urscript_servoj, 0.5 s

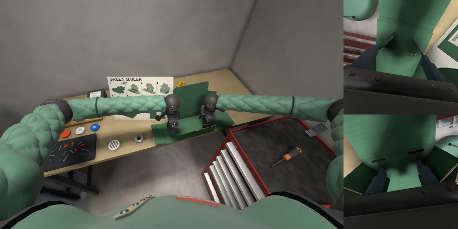R joints 64 52 -96 108 64 -70 -41, 654 -251 28, 1 0 -100, -97 -23 -1, 70. L joints 61 29 -91 111 60 -86 7, 596 -20 84, 0 0 -100, 97 23 0, 98. Torso joints 891. Base. Head -2 52. Camera 138 -5 793, 61 -2 -79, -4 -100 0
servoj([1.1110, 0.9020, -1.6822, 1.8878, 1.1158, -1.2199, -0.7131]) # right
rq_move(92) # right
servoj([1.0648, 0.5029, -1.5837, 1.9404, 1.0535, -1.4940, 0.1192]) # left
rq_move(28) # left
set_torso([0.891])
set_base([0.000, 0.000, 0.0000])
set_head([-0.0357, 0.9073])

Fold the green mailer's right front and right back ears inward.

servoj([1.1094, 0.8938, -1.6804, 1.8915, 1.1139, -1.2250, -0.7036]) # right
rq_move(0) # right
servoj([1.0596, 0.5002, -1.5889, 1.9336, 1.0452, -1.4875, 0.1177]) # left
rq_move(27) # left
set_base([0.000, 0.000, 0.0001])
